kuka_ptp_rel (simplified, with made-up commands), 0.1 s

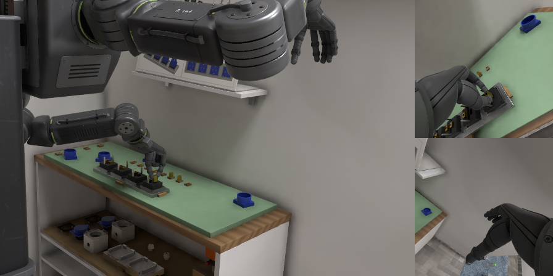R joints -61 81 87 125 85 -81 26, 400 -405 455, 0 0 -100, 100 0 0, 81, tips 13 -10 103, 18 89 104, 3 90 105, -11 90 102, -24 88 86. L joints -2 12 -42 112 -19 -75 46, 394 48 72, 2 1 -100, -100 -2 -2, 3, tips 13 -28 104, 13 -50 104, 5 -37 58, -8 -34 51, -18 -34 46. Torso joints 919. Base. Camera -501 -945 550, 72 64 -26, 68 -73 6

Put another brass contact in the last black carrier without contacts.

L: PTP_REL {A1 -0.08, A2 -0.05, A3 -0.04, A4 -0.56, A5 -0.17, A6 0.55, A7 0.24}
L: GRIP(0.0)
